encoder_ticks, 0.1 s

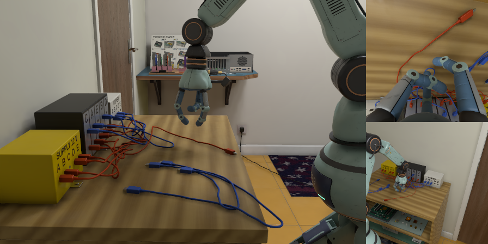R joints 12 10 116 12 43 -85, 395 -58 893, 4 9 -99, 42 90 10, 33, tips 0 29 103, 20 11 147, -19 11 147. Torso joints 185. Base. Camera 405 944 1160, 2 -96 -26, -100 -2 -1
2181,2160,3369,2180,2537,1078,33,0,29,103,20,11,147,-19,11,147,185,0,0,2048

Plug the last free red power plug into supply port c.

2156,2137,3402,2168,2546,924,33,0,29,103,20,11,147,-19,11,147,185,0,0,2048
